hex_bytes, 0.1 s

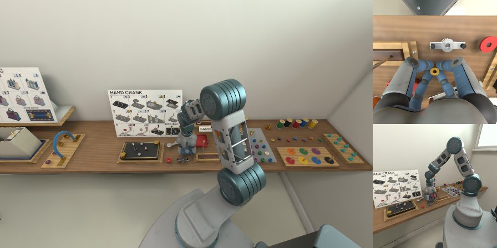R 3 723 502, 0 100 0, -71 0 70, 16, tips 0 -17 157, 17 0 157, 0 18 157, -18 0 157. Base. Head -43 45. Camera 742, 0 71 71, 100 0 0

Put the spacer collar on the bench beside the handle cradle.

800800800800800800FD08007A082D88780084780688685377B800852800800800800800
